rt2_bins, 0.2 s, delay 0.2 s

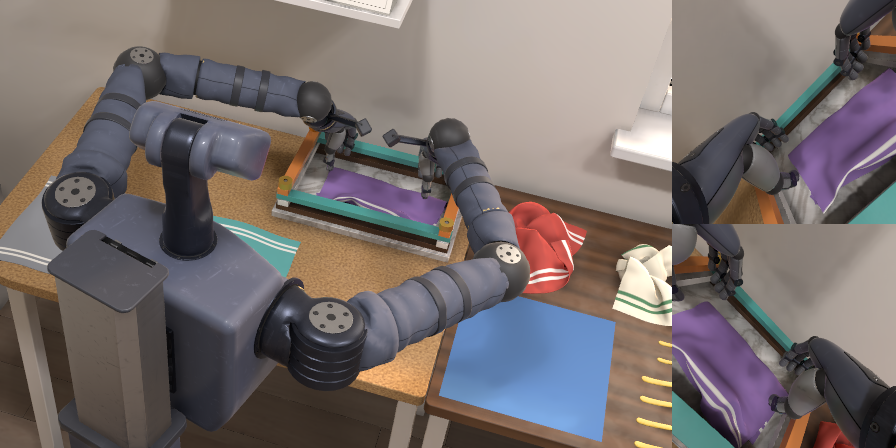R 683 -92 863, 0 0 -100, 88 47 0, 46, tips 15 16 124, 21 77 125, 4 77 125, -13 78 122, -27 79 109. L 643 88 865, 0 0 -100, -100 -4 0, 46, tips 14 -16 124, 21 -77 125, 4 -77 125, -12 -78 122, -27 -80 109. Base. Camera -729 -630 2144, 65 33 -69, 52 -85 8

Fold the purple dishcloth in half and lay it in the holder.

0 128 128 119 128 128 128 133 128 128 128 128 128 128 128 128 128 128 128 128 128 128 128 129 128 118 128 128 128 134 128 128 128 128 128 128 128 128 128 128 128 128 128 128 128 128 128 128
